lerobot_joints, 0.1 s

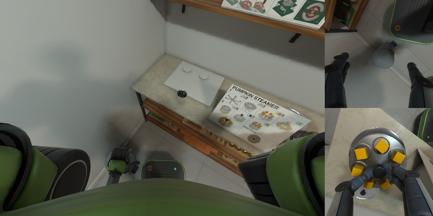R joints 73 46 62 -8 -71 -167, 265 -892 1004, 0 4 -100, -7 100 4, 19, tips 0 -19 144, 12 17 146, -12 17 147. L joints -3 -44 125 0 -105 9, 172 230 777, 28 9 -96, -96 -6 -28, 126, tips 0 75 145, 12 -74 147, -12 -74 147. Torso joints 656. Base. Camera 97 -2 1645, 50 1 -87, 3 -100 0
{"right_j1.pos": 73.5, "right_j2.pos": 45.7, "right_j3.pos": 62.0, "right_j4.pos": -8.2, "right_j5.pos": -70.6, "right_j6.pos": -167.4, "right_grip.pos": 15, "right_thumb_x.pos": 0.0, "right_thumb_y.pos": -19.3, "right_thumb_z.pos": 144.4, "right_index_x.pos": 11.5, "right_index_y.pos": 16.7, "right_index_z.pos": 146.2, "right_middle_x.pos": -11.5, "right_middle_y.pos": 16.9, "right_middle_z.pos": 146.7, "left_j1.pos": -2.7, "left_j2.pos": -44.1, "left_j3.pos": 124.8, "left_j4.pos": -0.5, "left_j5.pos": -104.6, "left_j6.pos": 8.6, "left_grip.pos": 100, "left_thumb_x.pos": 0.0, "left_thumb_y.pos": 75.2, "left_thumb_z.pos": 145.4, "left_index_x.pos": 11.5, "left_index_y.pos": -74.0, "left_index_z.pos": 146.6, "left_middle_x.pos": -11.5, "left_middle_y.pos": -74.0, "left_middle_z.pos": 146.6, "t1.pos": 655.9, "forward.pos": 0.0, "left.pos": 0.0, "turn_left.pos": 0.0}

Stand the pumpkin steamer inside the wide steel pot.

{"right_j1.pos": 73.4, "right_j2.pos": 44.6, "right_j3.pos": 59.0, "right_j4.pos": -8.5, "right_j5.pos": -66.5, "right_j6.pos": -166.7, "right_grip.pos": 3, "right_thumb_x.pos": 0.0, "right_thumb_y.pos": 8.9, "right_thumb_z.pos": 130.4, "right_index_x.pos": 11.5, "right_index_y.pos": -8.1, "right_index_z.pos": 134.3, "right_middle_x.pos": -11.5, "right_middle_y.pos": -9.5, "right_middle_z.pos": 134.3, "left_j1.pos": -2.6, "left_j2.pos": -44.1, "left_j3.pos": 124.8, "left_j4.pos": -0.5, "left_j5.pos": -104.6, "left_j6.pos": 8.4, "left_grip.pos": 100, "left_thumb_x.pos": 0.0, "left_thumb_y.pos": 75.2, "left_thumb_z.pos": 145.4, "left_index_x.pos": 11.5, "left_index_y.pos": -74.1, "left_index_z.pos": 146.5, "left_middle_x.pos": -11.5, "left_middle_y.pos": -74.1, "left_middle_z.pos": 146.5, "t1.pos": 656.0, "forward.pos": 0.0, "left.pos": 0.0, "turn_left.pos": 0.0}
